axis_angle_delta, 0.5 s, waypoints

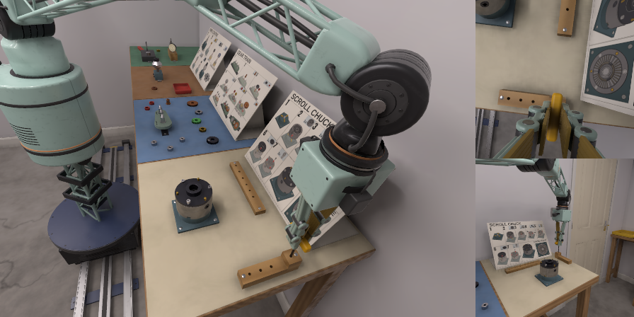R -316 -1011 988, 5 5 -100, 58 -81 -1, 14. Base. Camera -640 -920 1419, 77 15 -62, 27 -96 9

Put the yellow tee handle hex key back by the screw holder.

position: 0.0 0.0 -2.6; rotation: 0.04 1.00 0.01 0.1; gripper: 1.1
base: 0.0 0.0 0.0
